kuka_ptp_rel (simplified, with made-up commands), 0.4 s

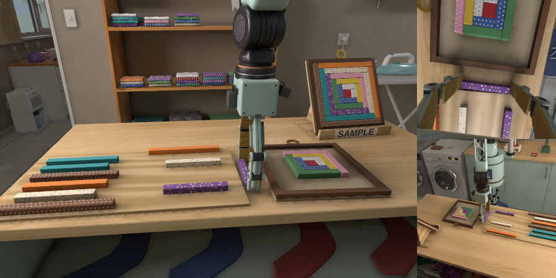R joints -15 48 114 0 18 -73, 707 186 19, 0 0 -100, -100 4 0, 128. Torso joints 222. Base. Camera 105 340 371, 91 -7 -40, -8 -100 0

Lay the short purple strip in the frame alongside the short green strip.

PTP_REL {A1 0.03, A2 -1.73, A3 -0.15, A4 -0.12, A5 2.09, A6 0.59}
GRIP(120.2)
